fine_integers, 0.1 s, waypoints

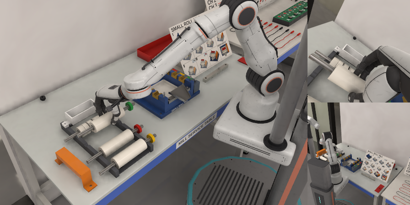R 573 394 913, 14 -4 -99, 96 -25 15, 43, tips 21 34 177, 33 98 178, 9 98 178, -14 60 80, -31 59 73. Base. Camera -81 1126 1762, 40 -67 -63, -86 -51 0
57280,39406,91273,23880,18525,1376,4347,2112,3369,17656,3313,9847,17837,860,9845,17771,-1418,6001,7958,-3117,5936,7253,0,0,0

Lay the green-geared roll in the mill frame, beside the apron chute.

55964,35100,93161,23668,18396,1569,2882,2381,6290,16841,3150,8338,17475,799,8654,17260,-1436,6035,7913,-3062,5933,7255,-31,-82,0
